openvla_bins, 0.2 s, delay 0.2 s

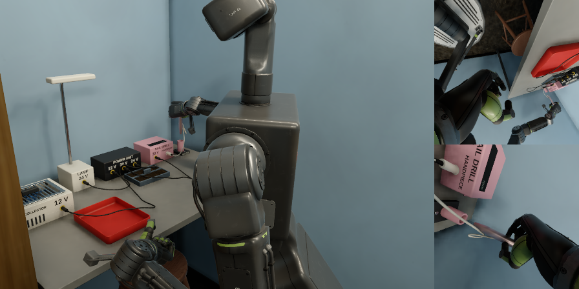R -171 -136 1684, 12 4 99, -99 0 12, 4, tips 19 33 107, 18 60 109, 6 45 62, -10 44 55, -22 42 50. L -159 224 933, 7 -51 86, -13 -86 -50, 14, tips 17 -27 106, 17 -67 107, 7 -44 74, -10 -41 66, -22 -39 59. Base. Camera 624, 2 -94 -33

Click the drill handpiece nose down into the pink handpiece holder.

128 129 128 128 128 128 0 128 128 128 128 128 128 128 128 128 128 128 128 128 128 128 128 128 128 128 128 128 38 128 128 128 128 128 128 128 128 128 128 128 128 128 128 128 128 128 128
